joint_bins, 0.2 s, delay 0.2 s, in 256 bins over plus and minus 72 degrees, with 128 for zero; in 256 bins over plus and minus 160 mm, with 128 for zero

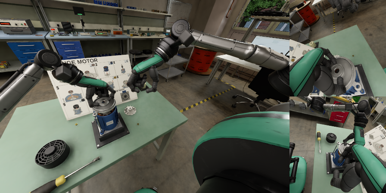R joints -5 103 29 120 137 -68 -23, 366 -210 277, -24 14 -96, 50 87 0, 11, tips 17 28 106, 18 65 108, 6 44 74, -10 40 66, -22 39 60. L joints 73 11 -50 81 83 -87 -16, 477 -89 188, -24 -4 -97, -16 99 0, 23, tips 17 -20 107, 17 -72 108, 7 -45 63, -10 -42 56, -22 -42 51. Torso joints 229. Base. Head -33 32. Camera 137 -50 491, 62 -47 -63, -55 -83 8

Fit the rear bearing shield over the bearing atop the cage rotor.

128 128 128 128 128 128 128 30 128 128 128 128 128 128 128 128 128 128 128 128 128 128 128 127 128 128 128 127 129 127 20 128 128 128 128 128 128 128 128 128 128 128 128 128 128 128 128 128 128 128 128 128
